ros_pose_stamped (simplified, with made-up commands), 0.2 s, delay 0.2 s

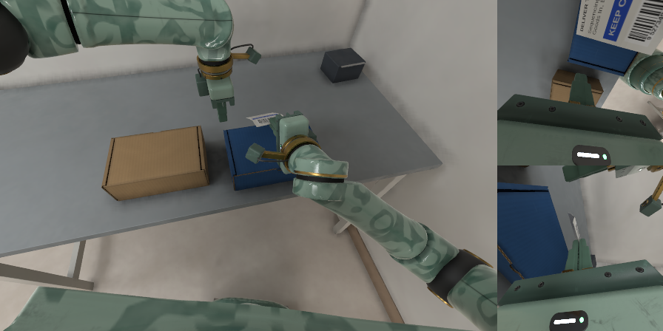R 510 -23 182, 88 31 -35, 32 13 94, 0. L 544 106 163, -1 0 -100, -94 -33 1, 0. Base. Camera 143 7 544, 56 5 -83, 9 -100 0
right_pose: {position: {x: 0.5097, y: -0.0226, z: 0.1824}, orientation: {x: 0.470, y: 0.673, z: 0.464, w: 0.334}}
right_gripper: {position: 0.0003}
left_pose: {position: {x: 0.5439, y: 0.1064, z: 0.1634}, orientation: {x: 0.816, y: -0.579, z: -0.003, w: 0.002}}
left_gripper: {position: 0.0000}
base: {forward: 0.0000, left: 0.0000, turn_left: 0.000}

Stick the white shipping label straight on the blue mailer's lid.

right_pose: {position: {x: 0.5108, y: -0.0230, z: 0.1817}, orientation: {x: 0.471, y: 0.673, z: 0.463, w: 0.333}}
right_gripper: {position: 0.0000}
left_pose: {position: {x: 0.5449, y: 0.1059, z: 0.1629}, orientation: {x: 0.816, y: -0.579, z: -0.003, w: 0.003}}
base: {forward: -0.0091, left: 0.0103, turn_left: -0.037}
